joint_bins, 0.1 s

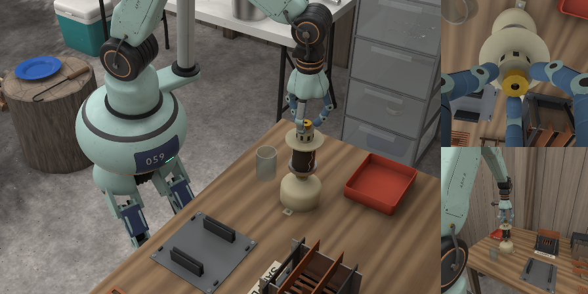R joints -29 16 101 -5 55 31, 405 228 255, 0 1 -100, 100 1 0, 37, tips 0 -26 146, 23 13 147, -23 13 146. Torso joints 250. Base. Camera 1109 -491 989, -65 43 -63, 58 81 -4

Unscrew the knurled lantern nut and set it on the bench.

128 128 128 128 128 166 67 128 128 128 128 128 128 128 128 128 128 128 128 128
